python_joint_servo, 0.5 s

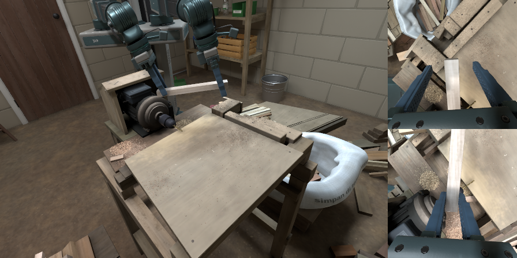R joints -29 185 192 18 -81 -66, 725 291 883, -2 34 -94, 100 7 0, 23. L joints 21 136 172 -15 -85 -104, 711 484 878, -2 27 -96, 99 11 1, 80. Torso joints 619. Camera 1367 460 1164, -82 -10 -57, -7 99 -8
right.servo_j([-0.511, 0.185, 0.192, 0.312, -1.421, -1.155])
right.gripper.move(0.023)
left.servo_j([0.359, 0.136, 0.172, -0.260, -1.489, -1.807])
left.gripper.move(0.080)
torso.move(0.619)

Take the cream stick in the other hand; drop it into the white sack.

right.servo_j([-0.513, 0.187, 0.194, 0.330, -1.415, -1.176])
right.gripper.move(0.001)
left.servo_j([0.350, 0.135, 0.171, -0.270, -1.489, -1.823])
